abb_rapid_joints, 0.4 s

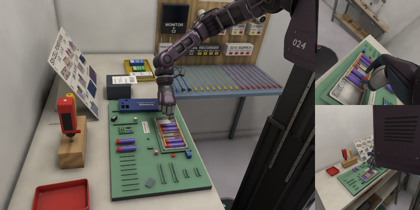R joints -18 60 -9 99 94 -55 -75, 302 -304 85, -2 1 -100, 35 94 0, 12, tips 13 22 105, 13 56 105, 5 36 62, -8 34 55, -18 33 49. Torso joints 870. Base. Camera 736 280 603, -45 -70 -55, -86 51 7
MoveAbsJ [-18.2,60.3,-8.9,98.6,94.2,-54.5,-75.4], vmax, fine, tool0;
g_MoveTo 11.6;
Set_thumb [12.8,22.1,104.5];
Set_index [12.6,56.4,105.0];
Set_middle [5.5,36.3,62.1];
Set_ring [-8.4,34.3,55.0];
Set_little [-18.3,33.1,49.5];
Set_torso [869.7];
Set_base [0.0,0.0,0.0];

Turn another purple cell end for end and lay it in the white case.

MoveAbsJ [-18.8,61.1,-8.2,99.7,94.7,-54.6,-74.7], vmax, fine, tool0;
g_MoveTo 10.9;
Set_thumb [12.7,22.2,104.5];
Set_index [12.2,55.9,105.0];
Set_middle [5.4,35.7,61.8];
Set_little [-18.1,33.1,49.6];
Set_base [-0.1,0.0,0.0];
